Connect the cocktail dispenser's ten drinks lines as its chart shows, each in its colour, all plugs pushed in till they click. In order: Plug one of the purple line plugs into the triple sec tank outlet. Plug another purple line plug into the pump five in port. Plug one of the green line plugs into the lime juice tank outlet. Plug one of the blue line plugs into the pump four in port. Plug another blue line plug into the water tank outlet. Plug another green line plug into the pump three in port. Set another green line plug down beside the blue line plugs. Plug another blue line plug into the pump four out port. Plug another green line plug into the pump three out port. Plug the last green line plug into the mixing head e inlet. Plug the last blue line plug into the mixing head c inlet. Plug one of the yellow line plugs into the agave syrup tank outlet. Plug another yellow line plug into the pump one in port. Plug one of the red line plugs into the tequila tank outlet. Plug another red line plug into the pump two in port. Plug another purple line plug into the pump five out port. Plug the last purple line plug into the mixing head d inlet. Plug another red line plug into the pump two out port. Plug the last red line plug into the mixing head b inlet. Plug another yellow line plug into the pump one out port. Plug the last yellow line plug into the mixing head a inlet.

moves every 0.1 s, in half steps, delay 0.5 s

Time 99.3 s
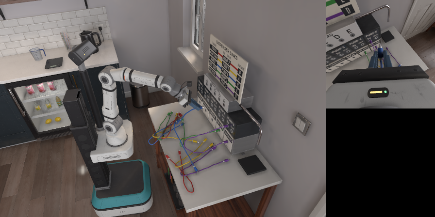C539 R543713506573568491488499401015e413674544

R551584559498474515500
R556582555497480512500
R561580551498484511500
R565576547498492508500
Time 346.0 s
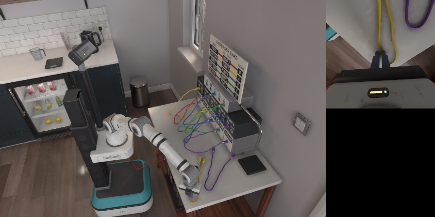C539 R524807426503600508595500467011e460725486

R500464500500502500500
R503440502500508500500
R512440507504530498500
R523458513507548495500
R528476516508560493500
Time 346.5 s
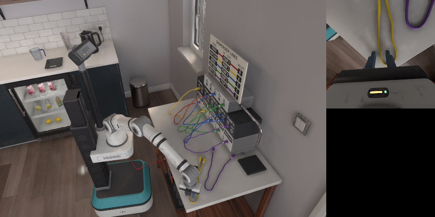C539 R524807426503600508595500467028e460725486

R529486517508562493500
R529492517508564493500
R529496514507564492500
R529494514505564491500
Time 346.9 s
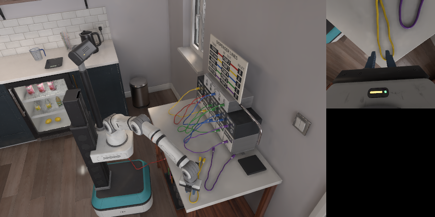C539 R525798426504600508592500460028e459722488

R529494514506564490500
R529494514504562489500
R529494514503562490500
R530492512502562489500
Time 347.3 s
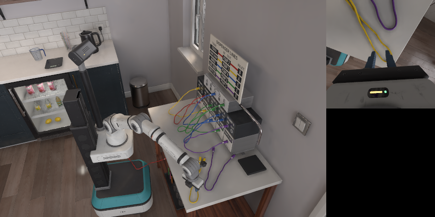C539 R531795429512599510567499426028e459721489

R528494511500562488500
R525494509499560490500
R522494510499554490500
R519496507498544492500
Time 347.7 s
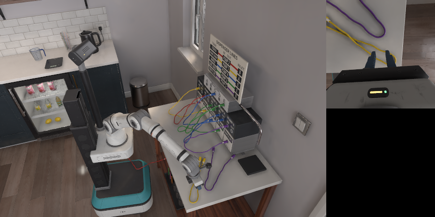C539 R536794432523597506528500404028e458716492

R513498505499532495500
R508498502499518497500
R502500501
R498498499500502500500
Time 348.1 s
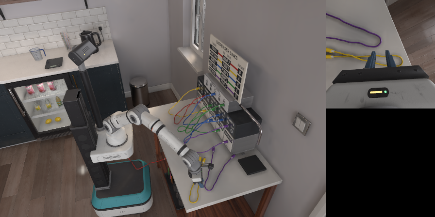C539 R542792434530595495486499401028e458711497

R500498500
hold
hold
hold
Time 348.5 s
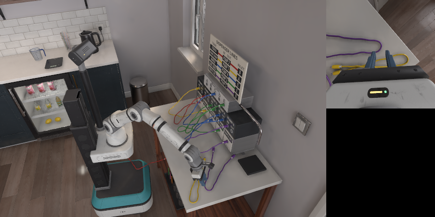C539 R545792436532594487463500407028e459709500

R509524496500508500500
R521548491500516500500
R527562490500516500500
R522554490500510500500
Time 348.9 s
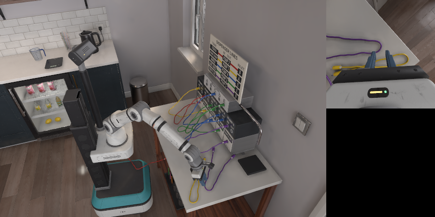C539 R545792435532594487462500408028e459709501

R516542493
R512532495
R505518499
hold
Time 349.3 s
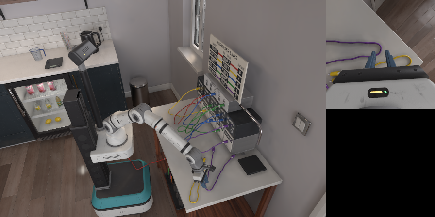C539 R548798434530594485456500410028e461712500

hold
hold
R500500500500502500472
hold
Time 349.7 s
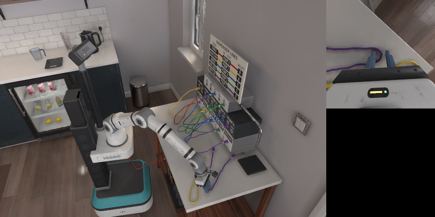C539 R551806433530594484453500412028e465718497

hold
hold
hold
hold
hold
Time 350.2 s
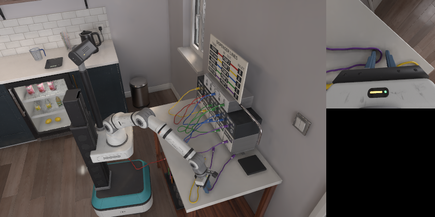C539 R551807433530594484452500412026e465719497

hold
R473494498500498500500
R445488496
R422482495501498498500
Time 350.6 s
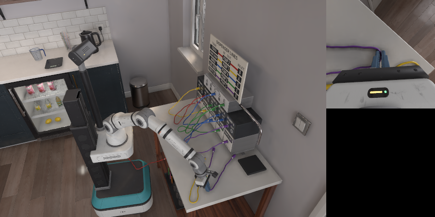C539 R551807433530594484452500412005e465719497

R420486495
R419492497500498500500
R418496499
R418502502
R421508501
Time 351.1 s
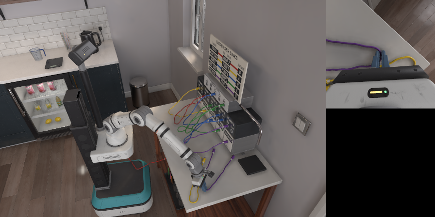C539 R544805433530594484453500412005e462715498

R435508502
R451506502
R474504501
hold
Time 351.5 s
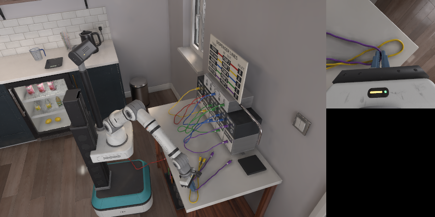C539 R528804432531594484454500411005e452705499

R498500499
hold
hold
hold
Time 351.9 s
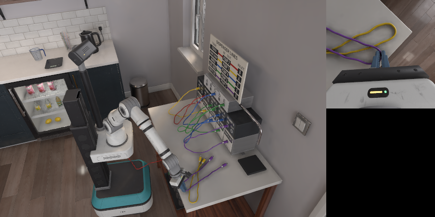C539 R516805433531594484454500411005e446700500

hold
R499500502500498500500
hold
R500500500
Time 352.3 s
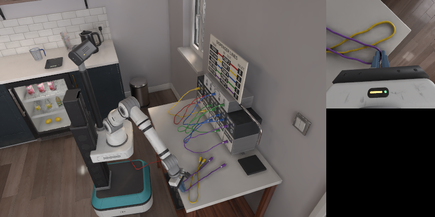C539 R515805432531594484454500411005e445699500

hold
hold
hold
hold
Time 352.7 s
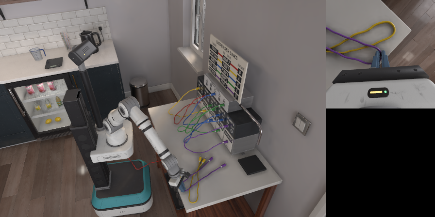C539 R515805433531594484455500411005e445699500

hold
hold
hold
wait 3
R500500500500500500523
